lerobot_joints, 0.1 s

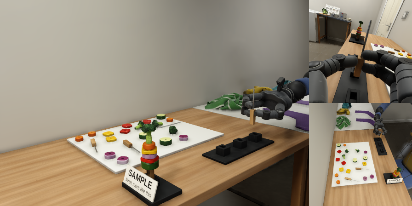R joints -50 71 29 135 -17 29 136, 494 -266 114, 37 92 -13, 92 -34 18, 7, tips 0 -17 159, 15 12 159, -15 13 160. Torso joints 627. Camera 291 642 349, 52 -82 -21, -85 -53 -4
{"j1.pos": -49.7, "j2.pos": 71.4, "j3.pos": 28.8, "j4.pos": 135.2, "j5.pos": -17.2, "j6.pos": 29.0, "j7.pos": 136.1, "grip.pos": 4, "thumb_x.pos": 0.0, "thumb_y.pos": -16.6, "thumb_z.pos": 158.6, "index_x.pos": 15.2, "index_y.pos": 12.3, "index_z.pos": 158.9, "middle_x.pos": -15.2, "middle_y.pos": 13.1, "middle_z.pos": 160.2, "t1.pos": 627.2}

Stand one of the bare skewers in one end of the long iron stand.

{"j1.pos": -45.2, "j2.pos": 74.9, "j3.pos": 20.8, "j4.pos": 136.1, "j5.pos": -12.1, "j6.pos": 25.9, "j7.pos": 138.5, "grip.pos": 0, "thumb_x.pos": 0.0, "thumb_y.pos": -10.6, "thumb_z.pos": 155.3, "index_x.pos": 15.2, "index_y.pos": 9.3, "index_z.pos": 157.3, "middle_x.pos": -15.2, "middle_y.pos": 7.3, "middle_z.pos": 157.4, "t1.pos": 627.1}
